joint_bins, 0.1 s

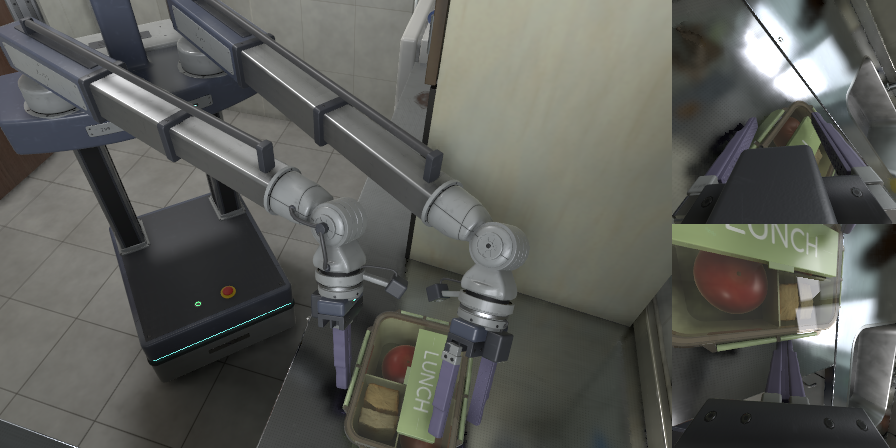R joints -24 187 199 -25 -69 -12, 885 98 49, 49 -22 -84, 53 -69 49, 0. L joints 10 237 229 38 -67 -7, 1020 197 77, 48 -49 -73, 2 -82 57, 80. Torso joints 562. Camera 1179 -63 731, -61 31 -72, 46 89 -1

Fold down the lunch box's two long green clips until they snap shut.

128 129 129 128 128 128 1 128 128 128 128 128 129 255 128
